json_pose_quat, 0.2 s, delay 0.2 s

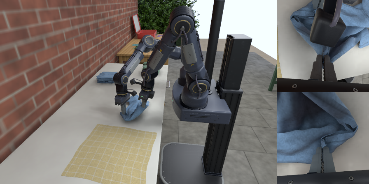R 478 164 825, -4 7 -100, 25 97 6, 2. L 346 183 899, 17 -18 -97, -24 -96 14, 3. Base. Camera 212 1088 1457, 16 -88 -46, -99 -17 -3
{"right": {"position": [0.478, 0.164, 0.825], "rotation": [0.022, -0.126, -0.991, -0.031], "gripper": 0.002}, "left": {"position": [0.346, 0.183, 0.899], "rotation": [0.080, 0.986, -0.112, 0.095], "gripper": 0.003}, "base": [0.000, 0.000, 0.000]}

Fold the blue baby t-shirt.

{"right": {"position": [0.485, 0.163, 0.839], "rotation": [0.021, -0.126, -0.991, -0.031], "gripper": 0.000}, "left": {"position": [0.347, 0.183, 0.903], "rotation": [0.077, 0.986, -0.117, 0.093], "gripper": 0.000}}
